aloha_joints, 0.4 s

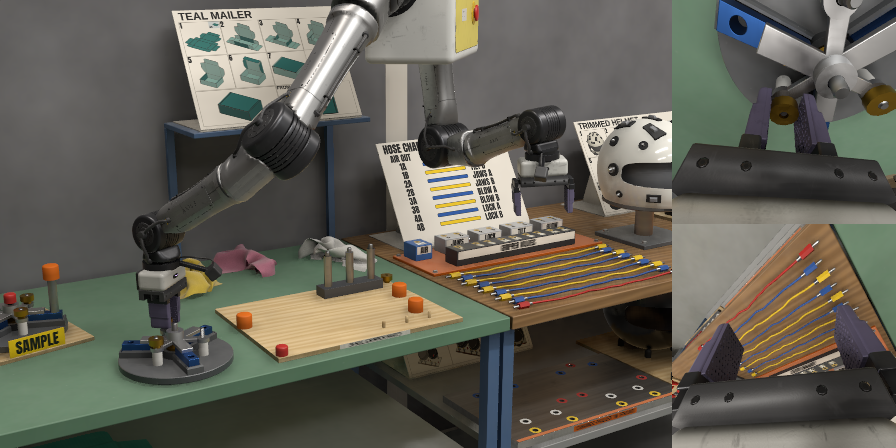R joints -3 -2 -139 106 3 -110 35, -253 0 222, -4 -4 -100, 96 26 -5, 94. L joints 16 47 -46 72 53 -60 -163, 400 444 72, -1 0 -100, -1 100 0, 26. Torso joints 604. Base. Camera -420 1914 672, 30 -92 -25, -95 -30 -2
[0.273, 0.823, -0.801, 1.254, 0.922, -1.044, -2.852, 0.28, -0.061, -0.038, -2.432, 1.856, 0.053, -1.920, 0.618, 1.00, 0.604, 0.000, 0.000, 0.000]

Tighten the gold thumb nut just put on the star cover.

[0.276, 0.825, -0.809, 1.254, 0.922, -1.040, -2.885, 0.44, -0.061, -0.038, -2.432, 1.855, 0.053, -1.920, 0.618, 1.00, 0.604, 0.000, 0.000, 0.000]
